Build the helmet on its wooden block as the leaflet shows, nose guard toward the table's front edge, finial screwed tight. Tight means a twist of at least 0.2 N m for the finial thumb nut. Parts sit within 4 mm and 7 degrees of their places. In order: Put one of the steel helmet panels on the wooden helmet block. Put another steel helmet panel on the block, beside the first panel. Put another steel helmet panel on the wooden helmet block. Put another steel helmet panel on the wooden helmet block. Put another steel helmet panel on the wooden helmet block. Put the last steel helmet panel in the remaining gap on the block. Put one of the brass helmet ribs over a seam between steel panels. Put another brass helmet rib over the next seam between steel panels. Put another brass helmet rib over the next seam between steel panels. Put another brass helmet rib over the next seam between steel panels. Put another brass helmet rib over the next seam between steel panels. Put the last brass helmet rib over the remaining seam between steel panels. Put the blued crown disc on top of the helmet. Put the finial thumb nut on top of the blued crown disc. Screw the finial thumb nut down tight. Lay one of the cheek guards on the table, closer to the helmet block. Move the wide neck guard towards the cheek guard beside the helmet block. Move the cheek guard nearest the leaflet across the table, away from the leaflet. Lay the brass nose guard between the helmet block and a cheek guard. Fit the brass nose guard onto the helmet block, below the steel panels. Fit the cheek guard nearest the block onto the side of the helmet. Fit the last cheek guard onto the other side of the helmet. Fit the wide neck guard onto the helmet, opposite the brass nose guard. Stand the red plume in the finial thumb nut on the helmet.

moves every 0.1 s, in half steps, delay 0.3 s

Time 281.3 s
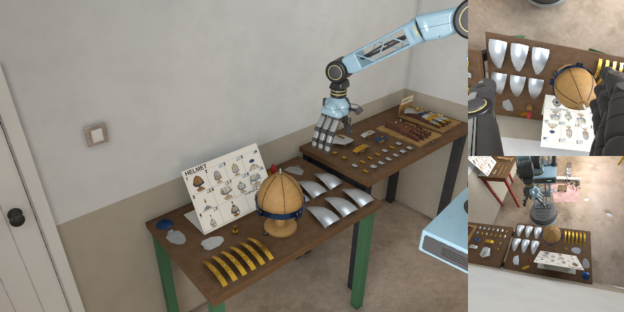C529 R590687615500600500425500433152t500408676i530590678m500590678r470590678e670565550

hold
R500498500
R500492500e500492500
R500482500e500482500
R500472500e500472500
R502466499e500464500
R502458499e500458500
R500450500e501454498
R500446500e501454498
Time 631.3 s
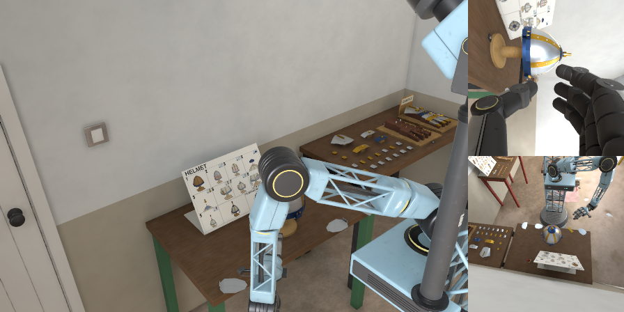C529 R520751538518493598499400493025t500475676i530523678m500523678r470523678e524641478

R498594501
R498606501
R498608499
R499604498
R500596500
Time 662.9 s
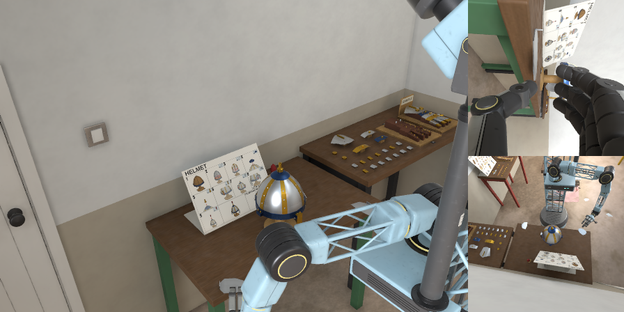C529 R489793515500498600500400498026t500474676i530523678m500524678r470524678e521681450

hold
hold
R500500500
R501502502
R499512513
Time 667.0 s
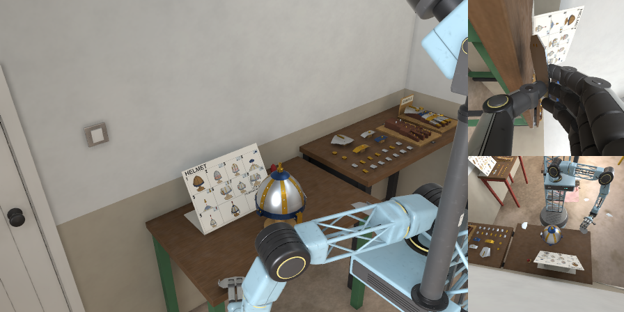C529 R488789525496492600501400492000t500489675i530507677m500511678r470503677e520683451

R504490509498498509500
R509482520495498522500
R515474535493496535500
R518470547491494546500
R521468557491494552500
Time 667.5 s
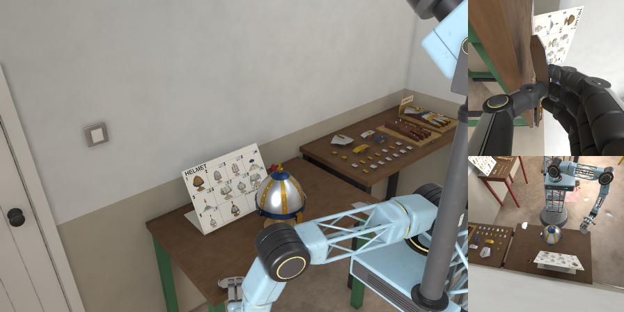C529 R488788526496492600502400492000t500490675i530506677m500510678r470503677e520682451

R522472558491494554500
R521478563491496554500
R519482563491496554500e501478510
R518486568493494553500
R518492568493494553500
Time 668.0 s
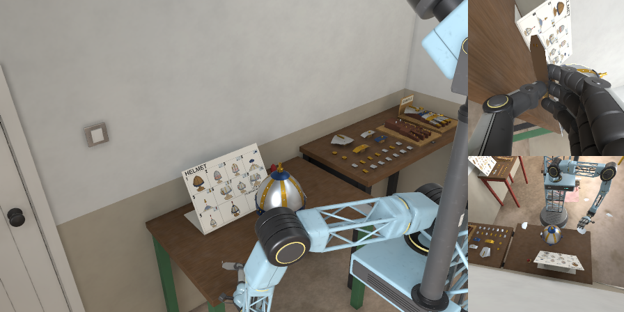C529 R493782538493497600541409500000t500490675i530507677m500510678r470503677e521671453

R516496570491494554500
R515498573491494554500
R515502575493496553500
R515504575493496553500
R515506575491494554500e490522525
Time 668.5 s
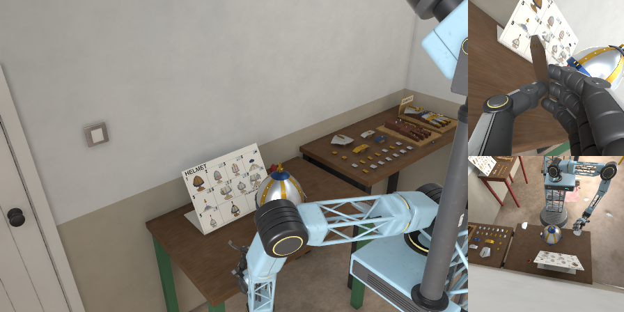C529 R497779555488499599578438508000t500490675i530507677m500510678r470503677e520668457

R518508576491494554500t500511495
R515510575493494553500
R515512575493494552500
R520510567493494545500
R525506556495496535500
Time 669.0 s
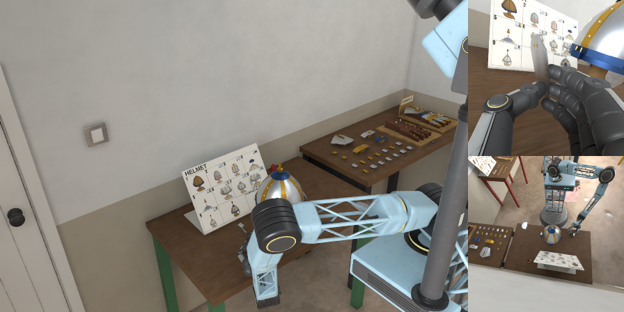C529 R501780574484499599597482515000t500490675i530507677m500510678r470503677e517673465

R530504544497498521500
R533502533e497518513
R523500519
R510498506
R502498501
